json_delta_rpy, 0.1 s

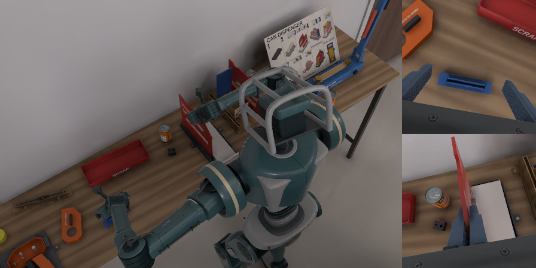R 493 32 205, 62 0 -78, 0 -100 0, 5. L 375 515 110, 51 7 -86, 12 -99 -1, 110. Base. Camera -443 569 1582, 50 -30 -82, -56 -83 -4

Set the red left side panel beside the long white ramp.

{"right": {"position": {"x": -0.9, "y": 0.5, "z": -1.7}, "rotation": {"roll": -0.1, "pitch": -0.7, "yaw": -0.1}, "grip": 0.00}}
